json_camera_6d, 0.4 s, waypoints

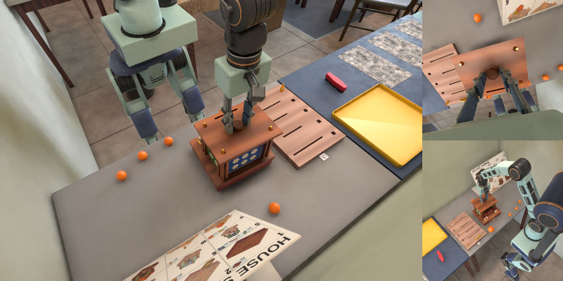R 67 -48 583, 4 58 81, -88 41 -25, 40. Base. Camera 629, -4 -58 -81
{"arm": {"position": [0.067, -0.048, 0.583], "rotation": [0.481, 0.703, -0.524, -0.876, 0.411, -0.252], "gripper": 0.040}, "base": [0.000, 0.000, 0.000]}

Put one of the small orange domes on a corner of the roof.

{"arm": {"position": [0.070, -0.058, 0.557], "rotation": [0.480, 0.703, -0.525, -0.876, 0.411, -0.252], "gripper": 0.045}, "base": [0.000, 0.000, 0.000]}
